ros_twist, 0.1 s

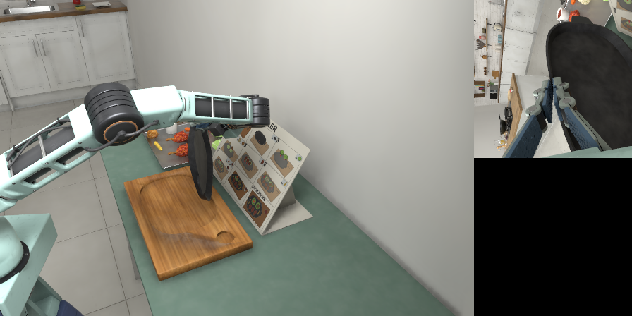R 478 419 289, -55 70 -45, 60 -4 -80, 4. Base. Camera 527 -607 807, 6 85 -53, 100 -7 -1

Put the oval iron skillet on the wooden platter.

twist: {linear: {x: 0.019, y: -0.006, z: -0.088}, angular: {x: 0.02, y: 0.08, z: 0.00}}
gripper: {position: 0.000}
cmd_vel: {linear: {x: 0.000, y: 0.000}, angular: {z: 0.00}}
